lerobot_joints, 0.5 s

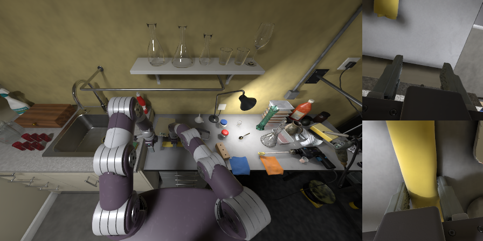R joints -26 98 -13 47 0 47 -64, 548 51 815, 0 0 -100, 100 1 0, 45. L joints 1 47 11 102 1 19 -91, 455 197 938, 0 -1 -100, -100 -1 0, 61. Torso joints 820. Base. Head 0 48. Camera 23 1 1695, 67 0 -74, 0 -100 0
{"right_j1.pos": -26.2, "right_j2.pos": 98.3, "right_j3.pos": -12.6, "right_j4.pos": 47.0, "right_j5.pos": -0.1, "right_j6.pos": 47.1, "right_j7.pos": -64.2, "right_grip.pos": 48, "left_j1.pos": 1.3, "left_j2.pos": 46.8, "left_j3.pos": 11.3, "left_j4.pos": 102.3, "left_j5.pos": 0.8, "left_j6.pos": 19.3, "left_j7.pos": -91.5, "left_grip.pos": 65, "t1.pos": 820.5, "forward.pos": 0.0, "left.pos": 0.0, "turn_left.pos": 0.0, "pan.pos": -0.1, "tilt.pos": 48.0}

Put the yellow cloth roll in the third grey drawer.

{"right_j1.pos": -26.2, "right_j2.pos": 98.7, "right_j3.pos": -12.7, "right_j4.pos": 46.2, "right_j5.pos": -0.1, "right_j6.pos": 47.7, "right_j7.pos": -64.2, "right_grip.pos": 42, "left_j1.pos": 1.3, "left_j2.pos": 46.8, "left_j3.pos": 11.3, "left_j4.pos": 102.3, "left_j5.pos": 0.8, "left_j6.pos": 19.3, "left_j7.pos": -91.5, "left_grip.pos": 65, "t1.pos": 820.5, "forward.pos": 0.2, "left.pos": -0.1, "turn_left.pos": 0.0, "pan.pos": -0.2, "tilt.pos": 48.0}
